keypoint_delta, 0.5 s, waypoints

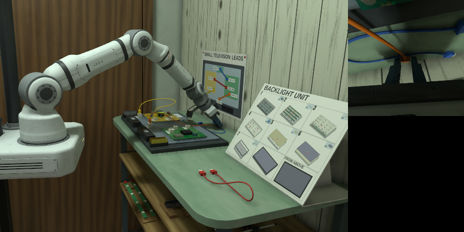R 229 407 1526, 57 77 29, -33 -11 94, 20. Base. Camera 426, 1 24 97, 100 -2 0

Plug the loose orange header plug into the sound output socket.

R501485497487503519501507481 B500500500
